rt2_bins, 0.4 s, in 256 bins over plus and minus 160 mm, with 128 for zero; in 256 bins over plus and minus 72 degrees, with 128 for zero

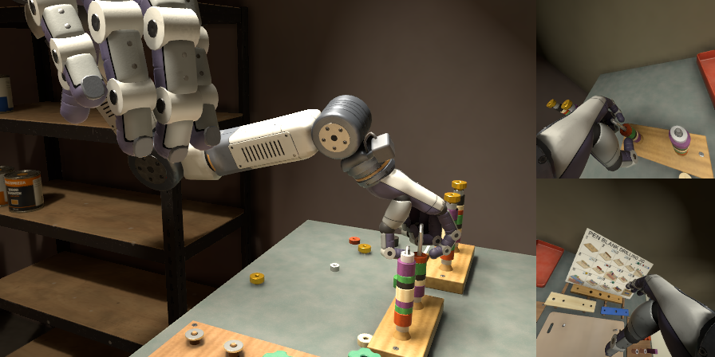R 633 53 355, 0 0 -100, 100 0 0, 96, tips 15 -12 123, 21 106 124, 4 106 125, -13 107 122, -28 104 102. L 536 540 90, 13 -9 -99, -56 -83 0, 18, tips 17 -24 106, 17 -70 107, 6 -43 73, -10 -40 64, -21 -39 58. Camera 870 -72 387, -70 67 -25, 69 72 0

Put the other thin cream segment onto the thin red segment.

0 128 128 128 128 128 128 0 128 128 128 128 128 128 128 128 128 128 128 128 128 128 128 108 121 124 127 126 142 208 128 128 128 128 129 128 128 128 128 128 128 128 128 128 128
